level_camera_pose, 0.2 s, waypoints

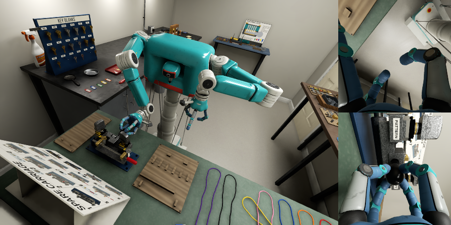R -147 592 528, -42 0 -91, -64 -70 30, 24, tips 0 -18 123, 19 0 122, 0 19 122, -18 0 123. L 193 492 564, 0 100 0, -90 0 44, 27, tips 0 20 111, 95 0 110, 0 -20 111, -96 0 109. Base. Camera 661, 9 64 76, 99 -14 0
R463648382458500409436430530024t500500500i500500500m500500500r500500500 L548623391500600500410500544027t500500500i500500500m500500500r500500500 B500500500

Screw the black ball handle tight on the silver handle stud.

R463648382458500409413472541009t500514493i479500489m500481489r520500489 Li502500499r500500501
